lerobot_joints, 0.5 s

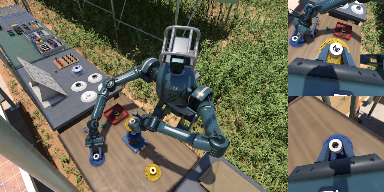R joints 79 26 -102 58 -52 28 -50, 670 -79 809, 44 63 -65, 83 -56 1, 41. L joints 103 45 -97 116 -62 39 -24, 408 -4 1008, 6 -77 -63, -100 -7 0, 41. Torso joints 325. Base. Camera 748 480 1836, -47 -52 -72, -73 69 -2
{"right_j1.pos": 79.4, "right_j2.pos": 25.9, "right_j3.pos": -102.4, "right_j4.pos": 58.1, "right_j5.pos": -51.8, "right_j6.pos": 28.1, "right_j7.pos": -49.5, "right_grip.pos": 37, "left_j1.pos": 102.9, "left_j2.pos": 44.9, "left_j3.pos": -97.5, "left_j4.pos": 116.3, "left_j5.pos": -62.4, "left_j6.pos": 39.1, "left_j7.pos": -24.4, "left_grip.pos": 37, "t1.pos": 324.9, "forward.pos": 0.0, "left.pos": 0.0, "turn_left.pos": 0.0}

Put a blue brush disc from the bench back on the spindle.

{"right_j1.pos": 79.4, "right_j2.pos": 25.9, "right_j3.pos": -102.4, "right_j4.pos": 58.1, "right_j5.pos": -51.8, "right_j6.pos": 28.0, "right_j7.pos": -49.5, "right_grip.pos": 28, "left_j1.pos": 96.5, "left_j2.pos": 44.5, "left_j3.pos": -103.7, "left_j4.pos": 116.6, "left_j5.pos": -68.9, "left_j6.pos": 31.6, "left_j7.pos": -27.0, "left_grip.pos": 28, "t1.pos": 325.3, "forward.pos": -0.1, "left.pos": 0.0, "turn_left.pos": 0.0}
